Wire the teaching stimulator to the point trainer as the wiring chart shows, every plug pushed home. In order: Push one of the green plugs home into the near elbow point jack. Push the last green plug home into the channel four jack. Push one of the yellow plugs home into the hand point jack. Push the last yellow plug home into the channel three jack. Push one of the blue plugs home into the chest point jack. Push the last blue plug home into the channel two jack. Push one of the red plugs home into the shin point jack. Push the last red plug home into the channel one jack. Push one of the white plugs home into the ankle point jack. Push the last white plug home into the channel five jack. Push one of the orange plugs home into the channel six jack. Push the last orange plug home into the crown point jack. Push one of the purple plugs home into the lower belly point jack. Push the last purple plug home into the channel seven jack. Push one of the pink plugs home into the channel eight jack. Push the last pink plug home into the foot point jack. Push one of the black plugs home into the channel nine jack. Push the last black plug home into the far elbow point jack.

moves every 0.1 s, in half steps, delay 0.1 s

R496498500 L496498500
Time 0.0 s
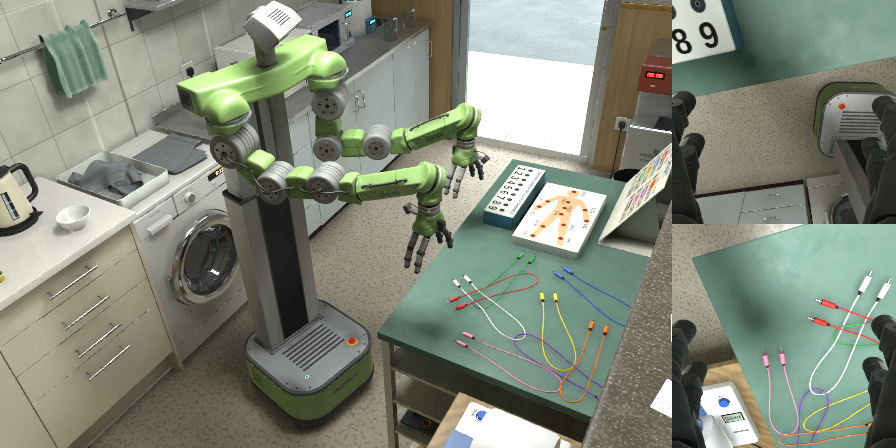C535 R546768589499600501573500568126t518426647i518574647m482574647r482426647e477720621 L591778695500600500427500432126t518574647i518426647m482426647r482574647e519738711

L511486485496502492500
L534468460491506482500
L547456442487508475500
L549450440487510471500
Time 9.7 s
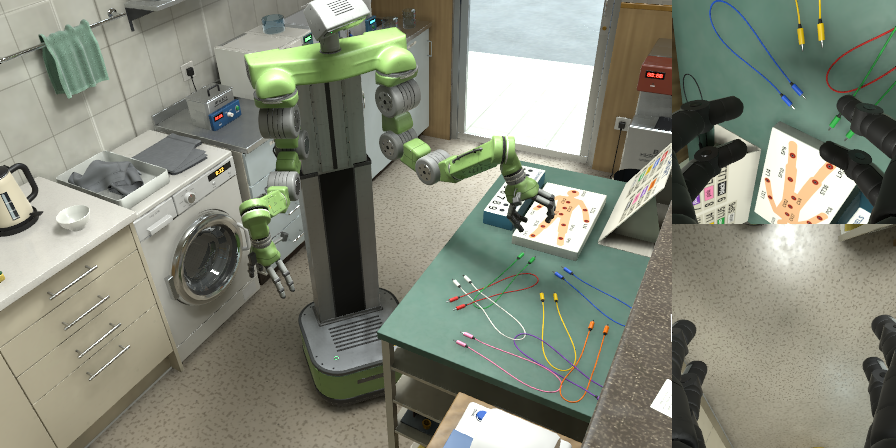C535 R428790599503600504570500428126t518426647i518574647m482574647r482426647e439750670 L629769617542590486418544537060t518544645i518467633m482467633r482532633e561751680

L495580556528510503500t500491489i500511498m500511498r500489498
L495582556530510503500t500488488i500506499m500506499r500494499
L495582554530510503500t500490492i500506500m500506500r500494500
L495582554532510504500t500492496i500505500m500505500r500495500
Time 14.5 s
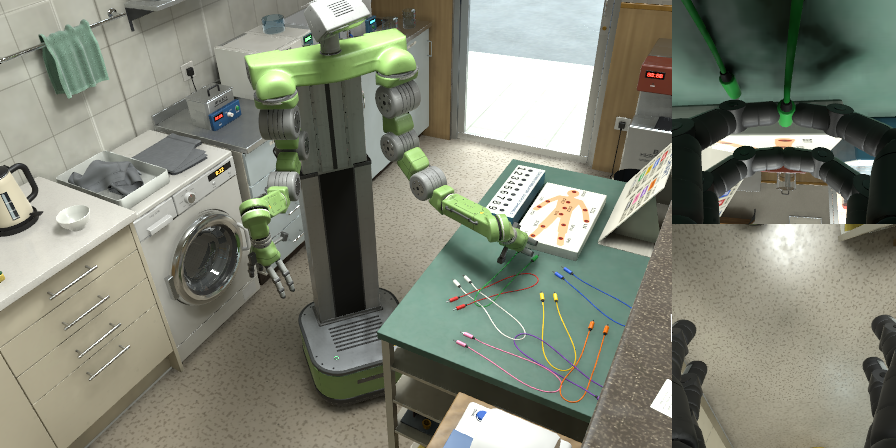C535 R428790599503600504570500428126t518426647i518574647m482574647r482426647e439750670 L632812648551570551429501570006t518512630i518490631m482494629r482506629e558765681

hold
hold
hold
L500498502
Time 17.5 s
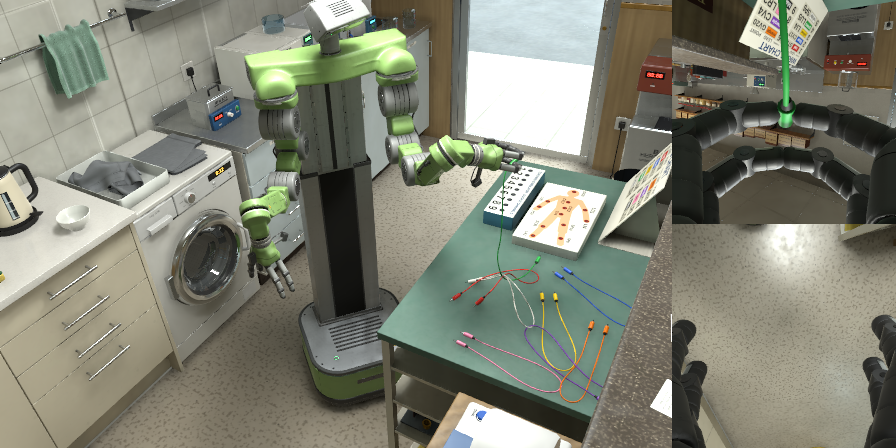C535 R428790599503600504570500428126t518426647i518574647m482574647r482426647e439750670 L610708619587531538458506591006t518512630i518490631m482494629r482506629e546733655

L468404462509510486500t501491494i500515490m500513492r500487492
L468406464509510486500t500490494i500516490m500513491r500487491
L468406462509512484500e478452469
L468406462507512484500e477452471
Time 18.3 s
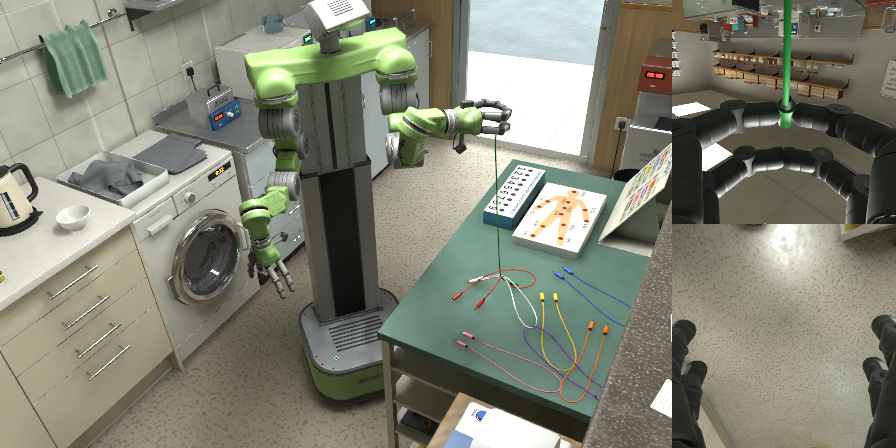C535 R428790599503600504570500428126t518426647i518574647m482574647r482426647e439750670 L596666601596507526474502596006t518512630i518490631m482494629r482506629e536709643

L475426471505508488500
L487456483
hold
L502500504t500492495i499513491m500511493r500489493
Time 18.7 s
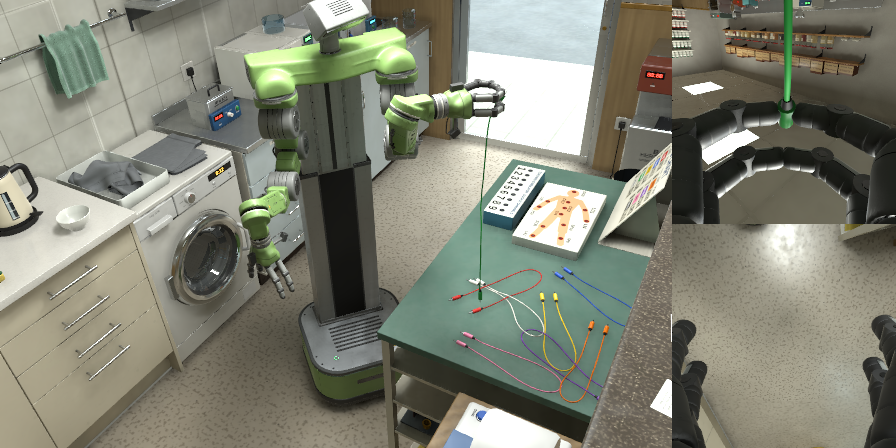C535 R427790599503600504570500428126t518426647i518574647m482574647r482426647e439750670 L591653595597500523477500597006t518512630i518490631m482494629r482506629e533701641

Lt500495497i499509494m500507496r500493496
Lt501496498i499507496m500505497r500495497
Li499507496
L502500504i499507496
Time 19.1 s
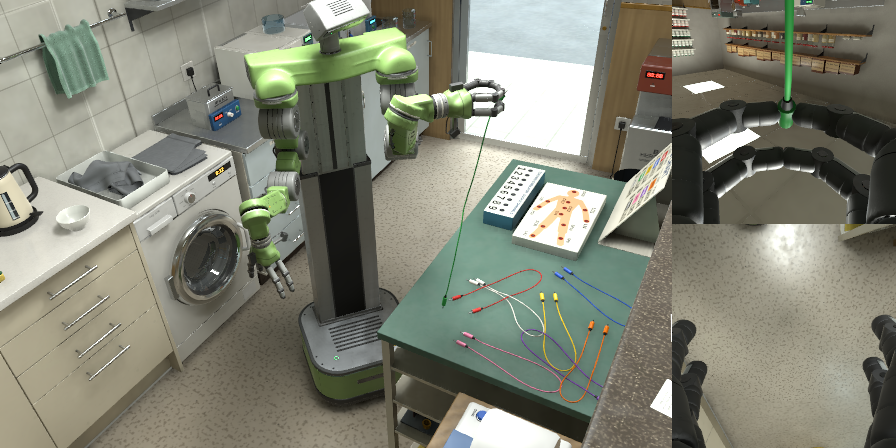C535 R428790599503600504570500428126t518426647i518574647m482574647r482426647e439750670 L591653595598500522478500598006t519512631i518490631m482494629r482506630e533702641

L504502504i499507496
hold
hold
hold
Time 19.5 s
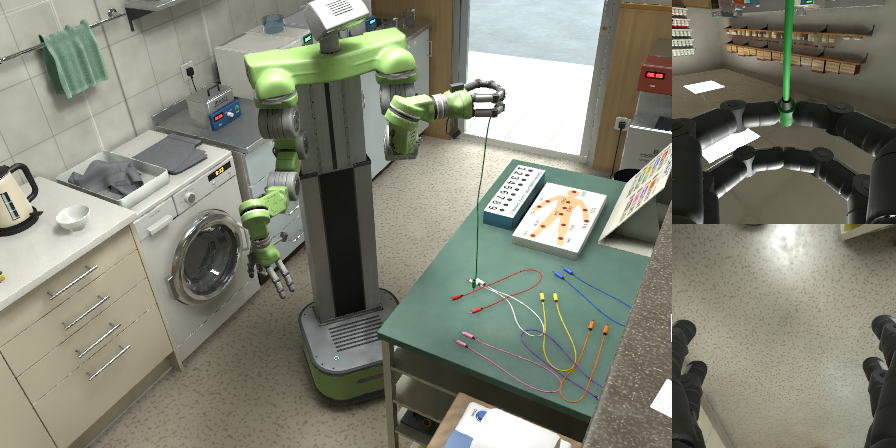C535 R428790599503600504570500428126t518426647i518574647m482574647r482426647e439750670 L591653595598500522478500598006t519512631i518490631m482494629r482506630e533702641

hold
hold
hold
hold
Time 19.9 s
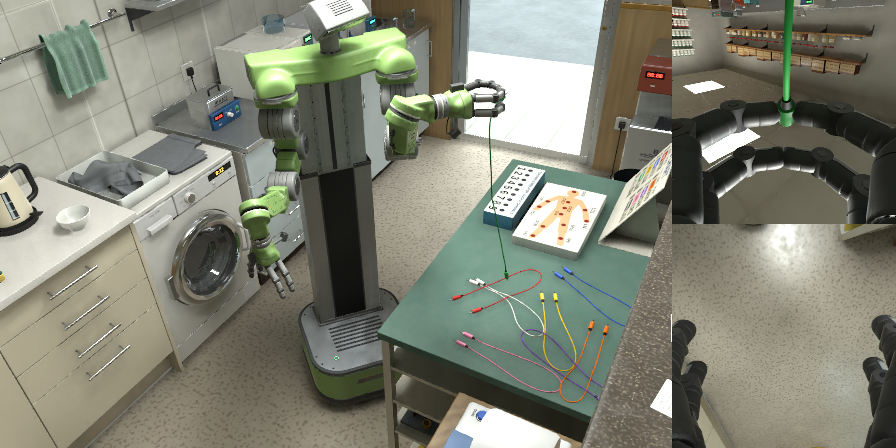C535 R428790599503600504570500428126t518426647i518574647m482574647r482426647e439750670 L591653595598500522478500598006t519512631i518490631m482494629r482506630e533702641

hold
hold
hold
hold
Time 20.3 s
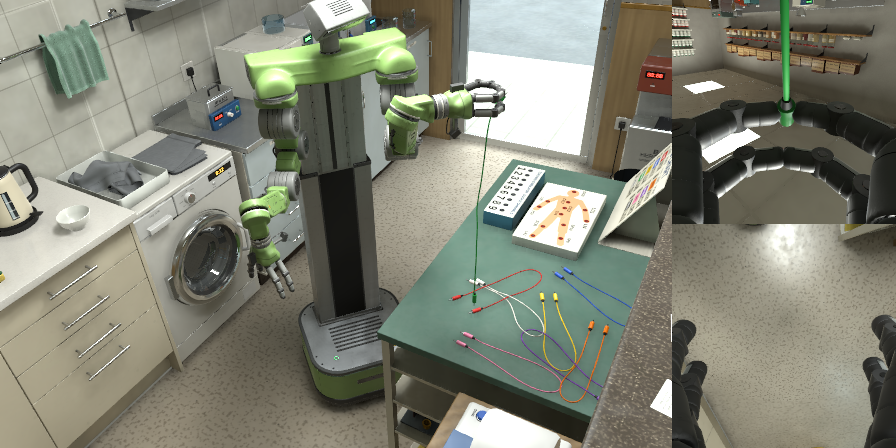C535 R428790599503600504570500428126t518426647i518574647m482574647r482426647e439750670 L591653595598500522478500598006t519512631i518490631m482494629r482506630e533702641

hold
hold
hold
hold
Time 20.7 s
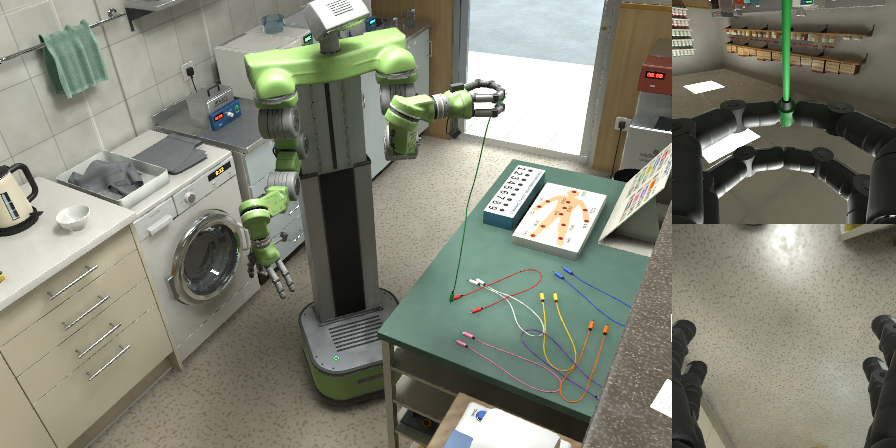C535 R428790599503600504570500428126t518426647i518574647m482574647r482426647e439750670 L591653595598500522478500598006t519512631i518490631m482494629r482506630e533702641

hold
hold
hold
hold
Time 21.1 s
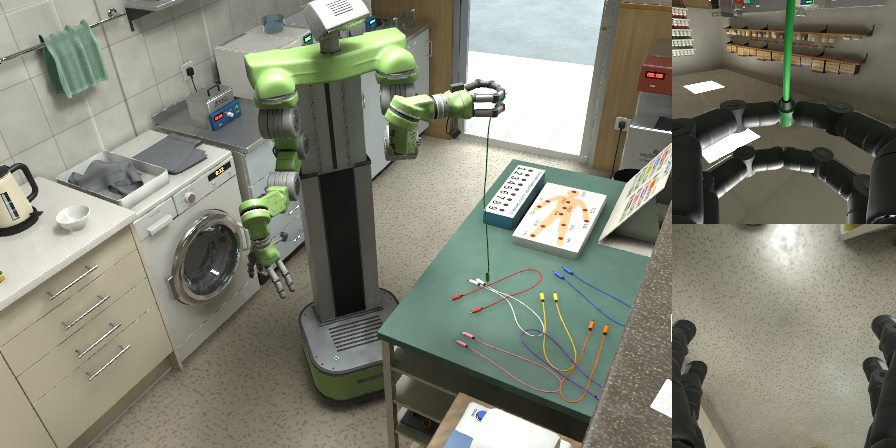C535 R428790599503600504570500428126t518426647i518574647m482574647r482426647e439750670 L591653595598500522478500598006t519512631i518490631m482494629r482506630e533702641

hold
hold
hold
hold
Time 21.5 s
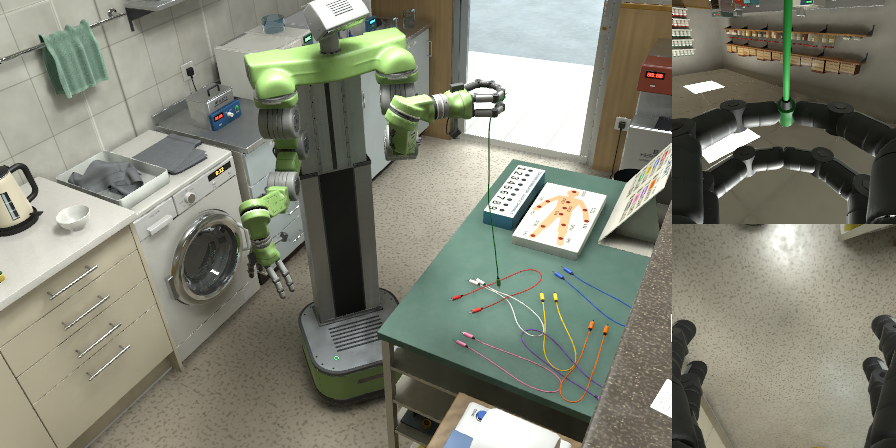C535 R428790599503600504570500428126t518426647i518574647m482574647r482426647e439750670 L591653595598500522478500598006t519512631i518490631m482494629r482506630e533702641

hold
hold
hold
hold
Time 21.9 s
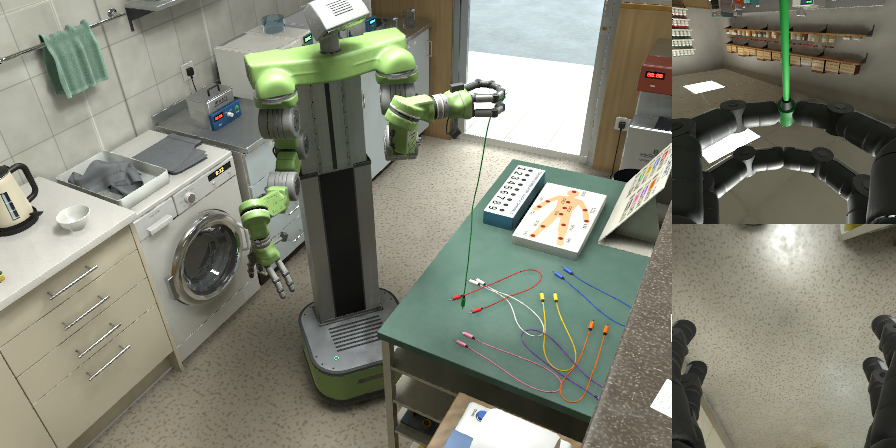C535 R428790599503600504570500428126t518426647i518574647m482574647r482426647e439750670 L591653595598500522478500598006t519512631i518490631m482494629r482506630e533702641

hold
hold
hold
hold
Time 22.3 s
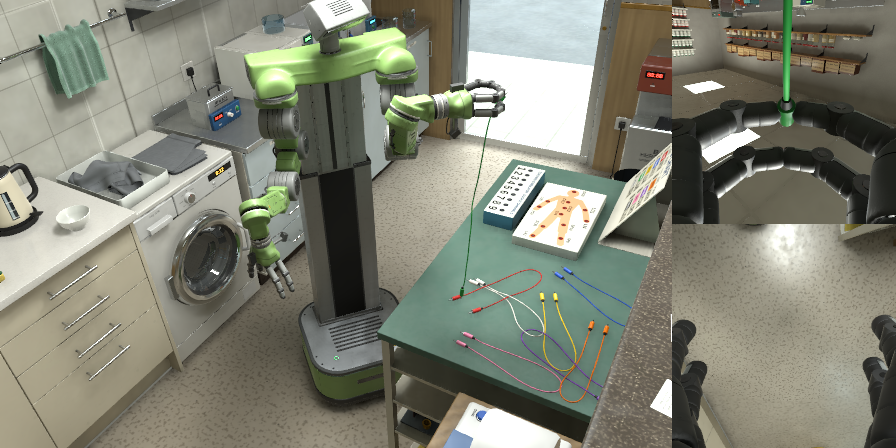C535 R428790599503600504570500428126t518426647i518574647m482574647r482426647e439750670 L591653595598500522478500598006t519512631i518490631m482494629r482506630e533702641

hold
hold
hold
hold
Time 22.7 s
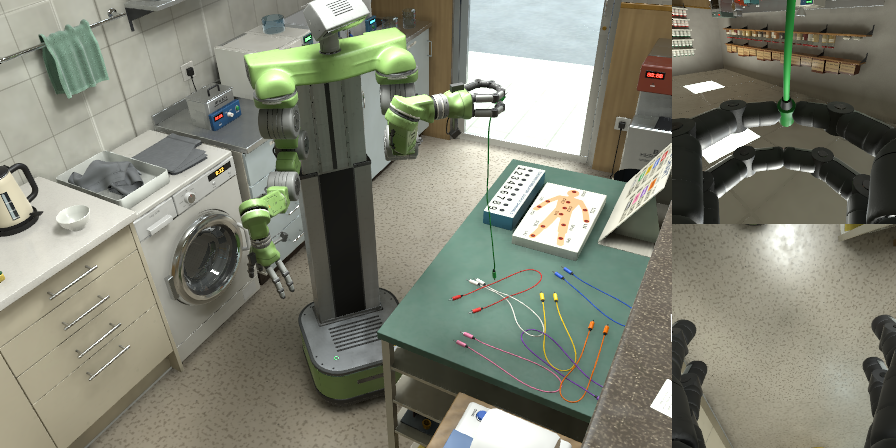C535 R428790599503600504570500428126t518426647i518574647m482574647r482426647e439750670 L591653595598500522478500598006t519512631i518490631m482494629r482506630e533702641

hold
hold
Lt499495497i501507496
Li501507496
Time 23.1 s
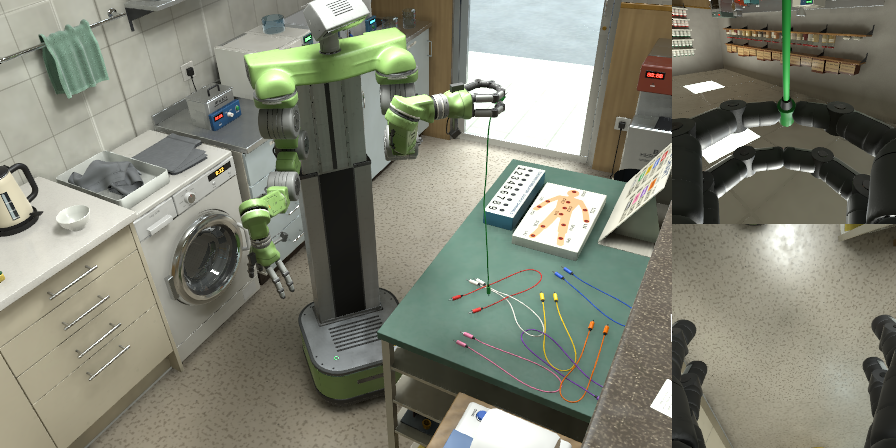C535 R428790599503600504570500428126t518426647i518574647m482574647r482426647e439750670 L591653595598500522478500598006t519512631i518490631m482494629r482506630e533702641

Li501507496 B499501500
Li501507496 B495504500
Li501507496 B486510500
L503498510500500500500i501507496 B475517500
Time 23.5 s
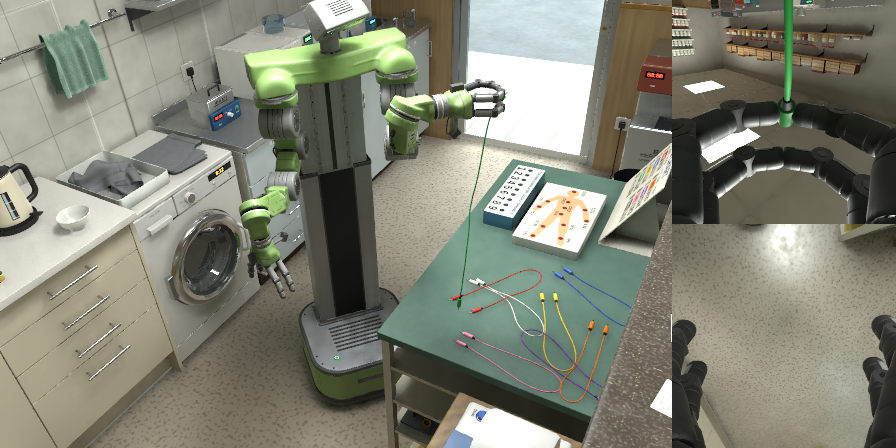C535 R428791600503600504570501428126t518426647i518574647m482574647r482426647e440750673 L592653596598499522478500598006t518512630i518490631m482494629r482506630e535702645

Li501508496 B465524500
Li501508496 B458530499
Li501507496 B453533499
Li501508496 B450535500
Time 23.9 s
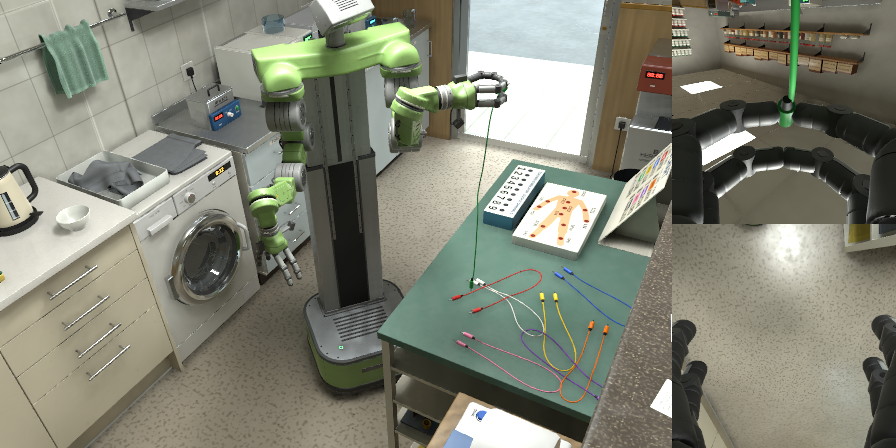C535 R436790623503600503569500428126t518426647i518574647m482574647r482426647e448749694 L600653620598500522478500598006t518512630i518490631m482494629r482506630e542703665

Li501508496 B449536500
Li501508496 B451535499
Li501508496 B454532499
B460528500
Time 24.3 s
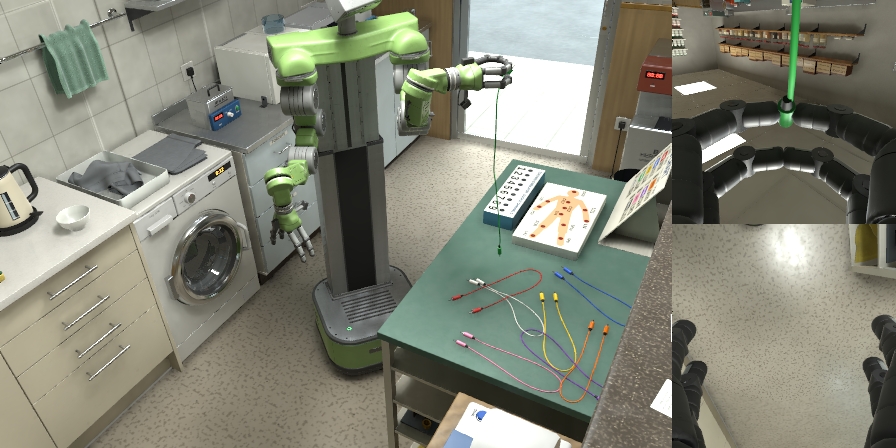C535 R444790645503600504569500428126t518426647i518574647m482574647r482426647e457750719 L608653641598500522478500598006t518512630i518490631m482494629r482506630e551702690

B467523500
B476517500
B486510500
hold
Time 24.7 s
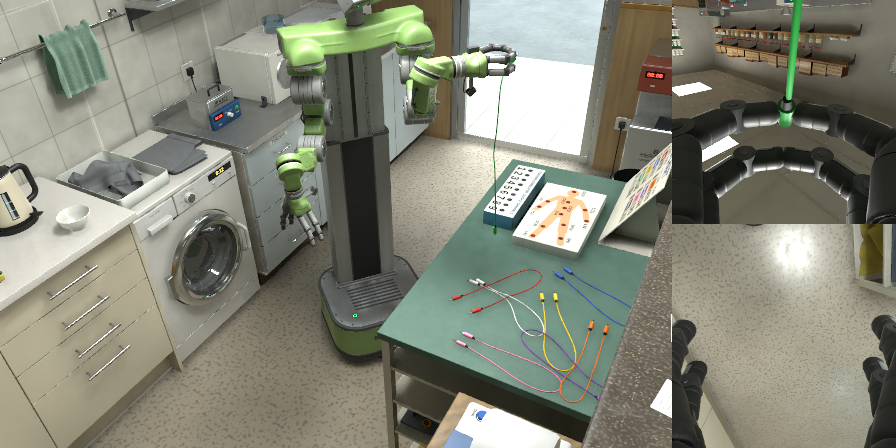C535 R450790661503600503569500428126t518426647i518574647m482574647r482426647e461750731 L614653658598500522478500598006t518512630i518490631m482494629r482506630e556702702

hold
hold
hold
hold
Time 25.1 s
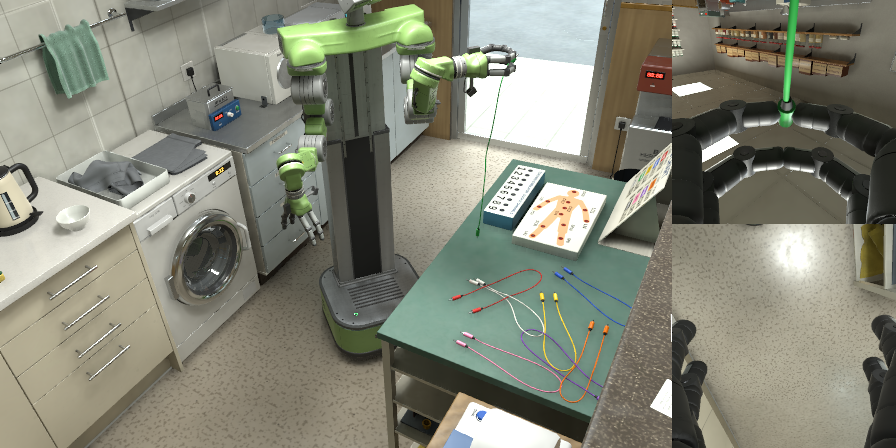C535 R449791660503600504569501428126t518426647i518574647m482574647r482426647e461750731 L613654655598499522478499598006t518512630i518490631m482494629r482506630e556702702

hold
hold
hold
hold
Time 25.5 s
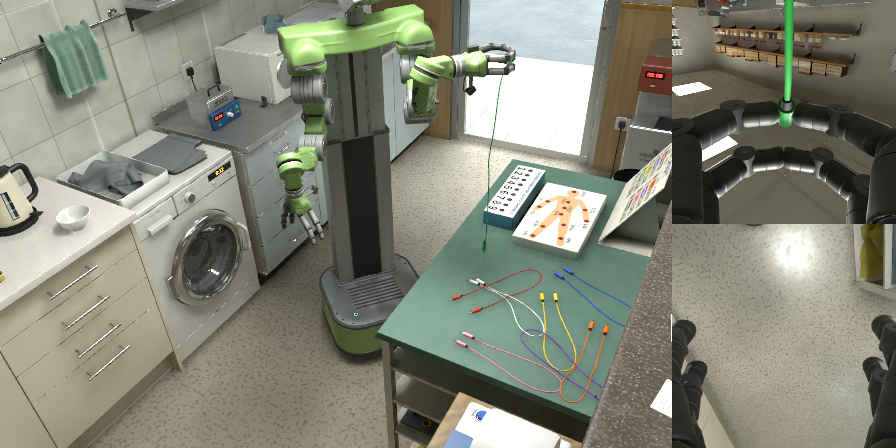C535 R450790661503600503569500428126t518426647i518574647m482574647r482426647e462750732 L613653657598500522478500598006t518512630i518490631m482494629r482506630e556702703

hold
hold
hold
hold
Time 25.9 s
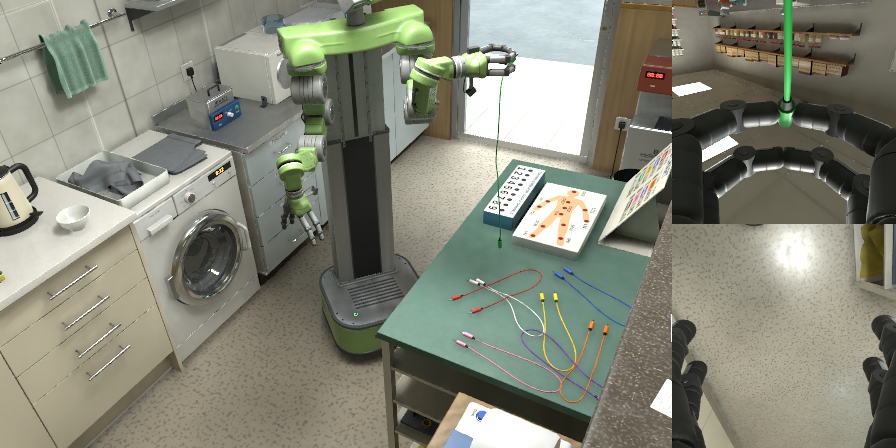C535 R450790660503600504569500428126t518426647i518574647m482574647r482426647e462750732 L613653656598499522478500598006t518512630i518490631m482494629r482506630e556702703

R502492504 L502500506
R500486502e500488498 Le500498500
R500478502e500478498 Le502494504
R500472502e500472498 Le502492504
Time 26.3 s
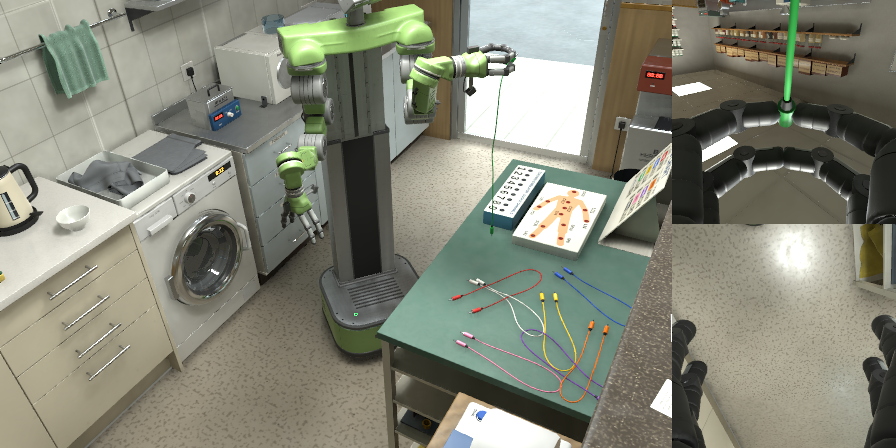C535 R450788661503600504569500428126t518426647i518574647m482574647r482426647e461747732 L613653656598499522478500598006t518512630i518490631m482494629r482506630e556702703

R502466502e500468498 Le502494502
R502462504e500466498 Le502494502
R502466504e500468498 Le502492504
R500470502e500472498 Le502492504
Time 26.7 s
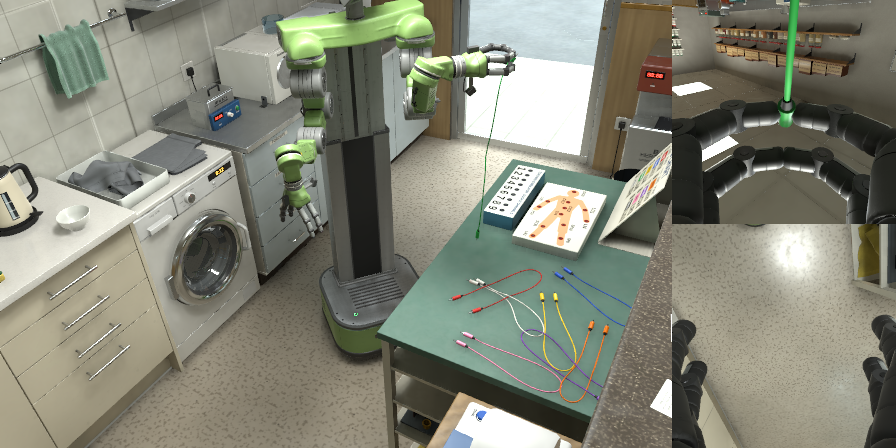C535 R450781661503600503569500428126t518426647i518574647m482574647r482426647e462740732 L613653657598499522478500598006t518512630i518490631m482494629r482506630e556701704

R500472502e500474496 Le502492502
R500476502e500480498 Le502492502
R502480502e500484498 Le502494500
R502484502e500486498 Le502494500
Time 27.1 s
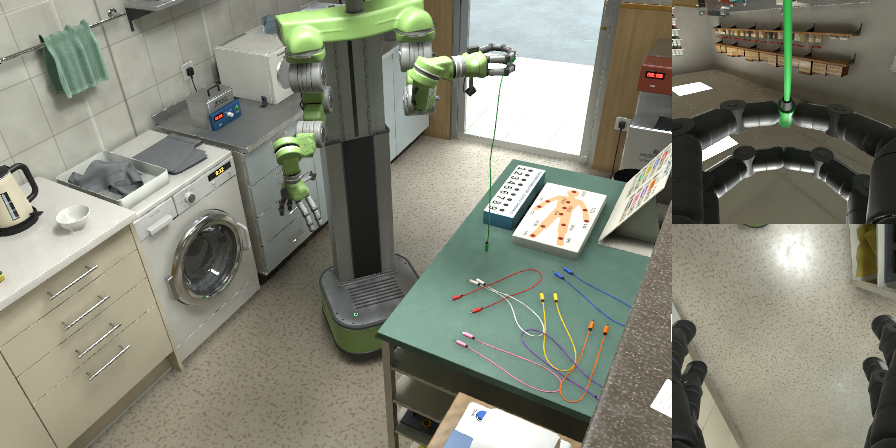C535 R450775661503600504569500428126t518426647i518574647m482574647r482426647e461735732 L613653656598499522478500598006t518512630i518490631m482494629r482506630e556699705

R500486502e500486498 Le502494500
R500486502e500488498 L502496504e502494500
Re500494498 Le502494500
hold
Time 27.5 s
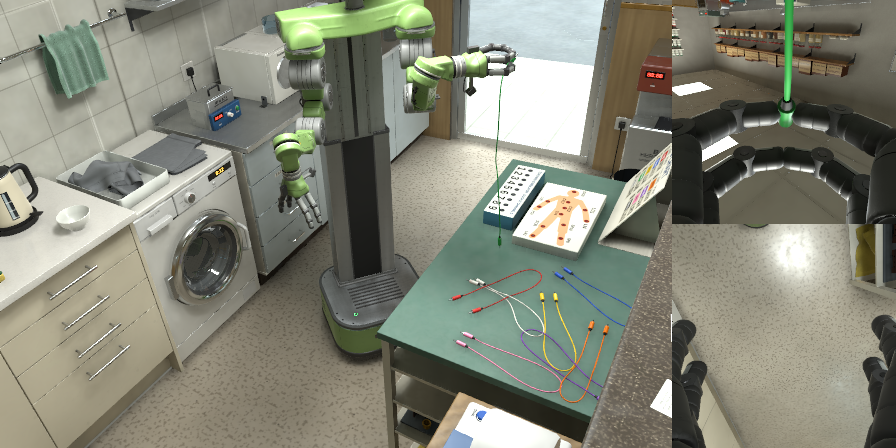C535 R450773661503600504569500428126t518426647i518574647m482574647r482426647e461732732 L613653657598499522478500598006t518512630i518490631m482494629r482506630e556698706

L500500502
hold
hold
L491502486
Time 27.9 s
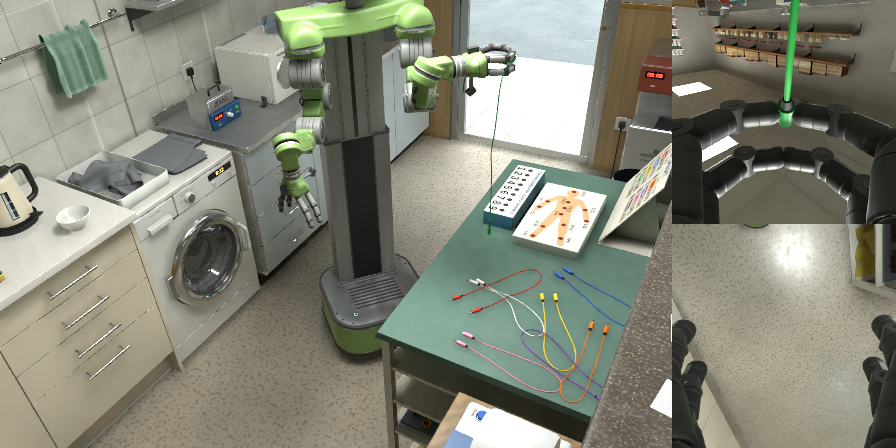C535 R450773660503600504569500428126t518426647i518574647m482574647r482426647e461732732 L613653656598499522478500598006t518512630i518490631m482494629r482506630e556698706

L480506465
L469512446
L465520434
L471536430i500509495m500506497r500494497
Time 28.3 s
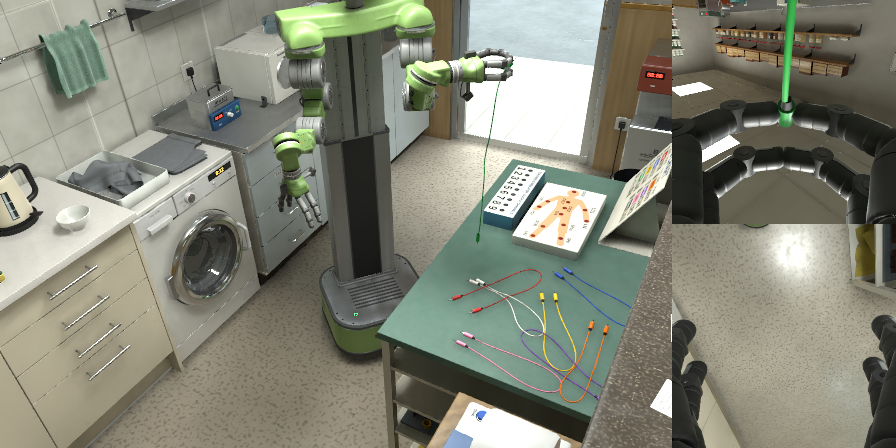C535 R450773661503600503569500428126t518426647i518574647m482574647r482426647e461732732 L608656647598499522478500598006t518512630i518490631m482494629r482506630e552693699

L487552443t500494497i500510494m500508496r500492496
L517558487t500493496i500512492m500509494r500491494
L548558532i500513491m500511493r500489493
L565550561i500512492m500509494r500491494e532568548
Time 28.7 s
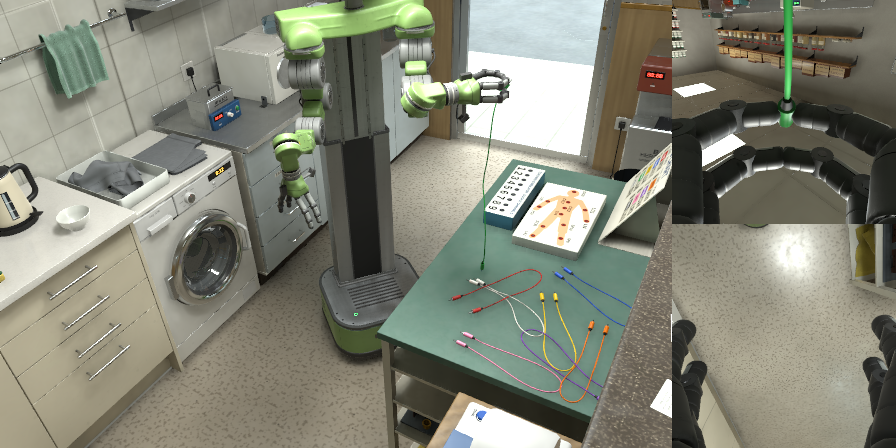C535 R449773660503600504569500428126t518426647i518574647m482574647r482426647e462732732 L607667638598499522478500598006t518512630i518490631m482494630r482506630e554698698

L567542571t501494497i500510494m500508496r500492496
L564534575i500511493m500509495r500491495
L562530573t500492496i500513492m500511494r500489494
L562528573t500491495i500514491m500512492r500488492
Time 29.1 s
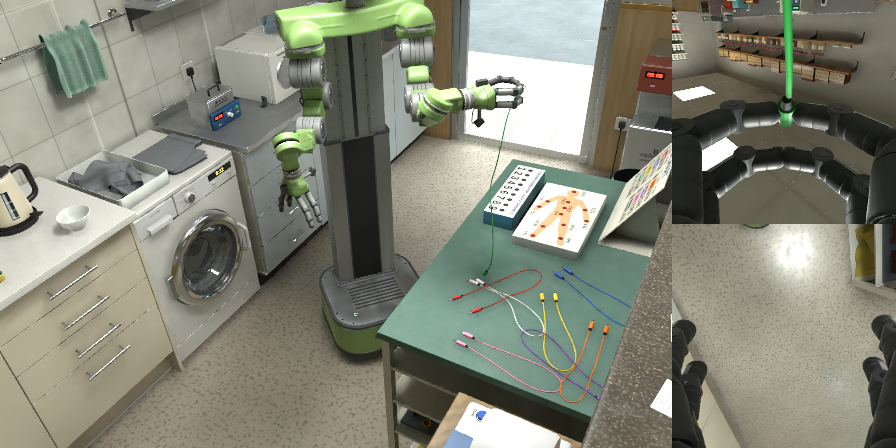C535 R450773661503600503569500428126t518426647i518574647m482574647r482426647e461732732 L622676653598499521479500598006t519512631i518490631m482494630r482506630e561712711

L562526573t500490494i500516490m500513491r500487491
L564522575
L564520577
L564520577
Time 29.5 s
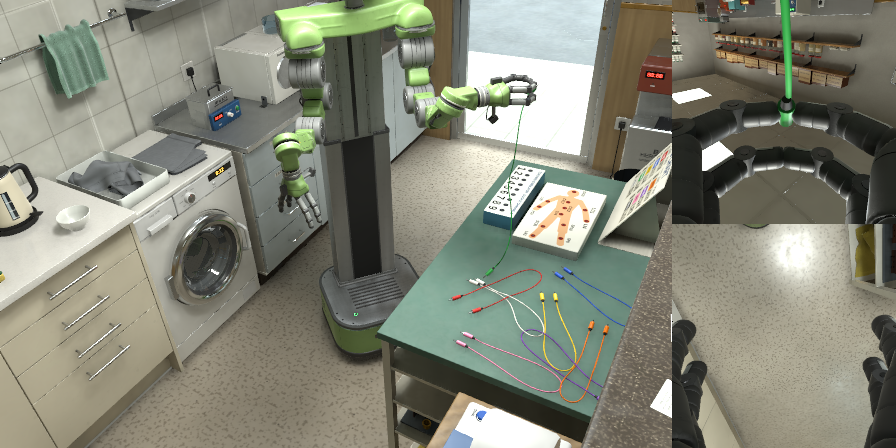C535 R450773660503600504569500428126t518426647i518574647m482574647r482426647e461732732 L636682669598499521479500598006t519512631i518490631m482494630r482506630e567722724

L562520573498498500500t500492495i500514491m500511493r500489493
L554528551490500501500t500493496i500512493m500510494r500490494
L545536528480504503500t500492495i500514491m500511493r500489493
L535536518472506505500t500491494i500515490m500513491r500487491
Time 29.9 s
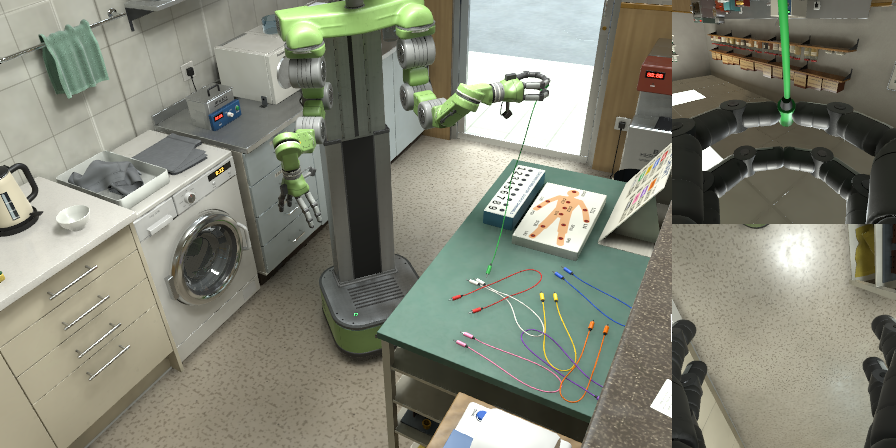C535 R450773661503600503569500428126t518426647i518574647m482574647r482426647e461732731 L650688682598501521479505598006t519512631i518490631m482494630r482506630e571728733

L525534515466508506500t500494497i500511494m500508495r500492495
L523534515464508506500t499495497i500509495m500507496r500493496
L523534517464506508500t499496498i500508496m500505497r500495497
L525538517464504508500
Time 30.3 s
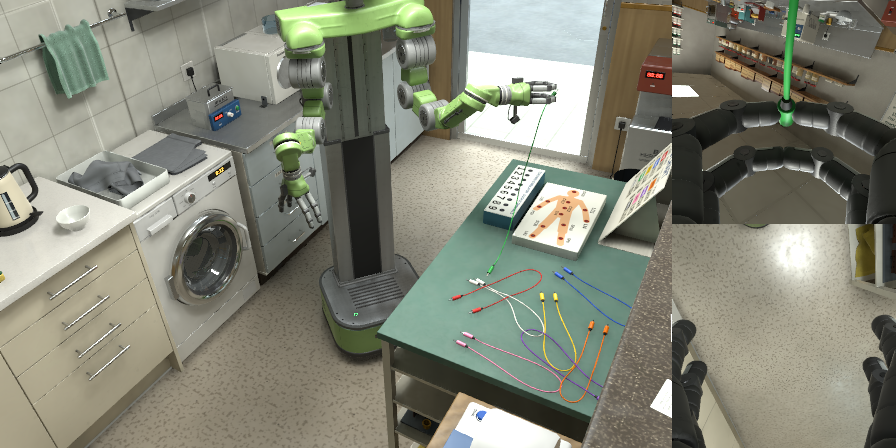C535 R450773660503600504569500428126t518426647i518574647m482574647r482426647e461732731 L656696684599510514484529594006t518512631i518490631m482494630r482506630e572732738

L525540517464504508500
L523544517463504510500t500495497i500508495m500506496r500494496
L523546517465504510500m500505497r500495497
L523546517465502510500
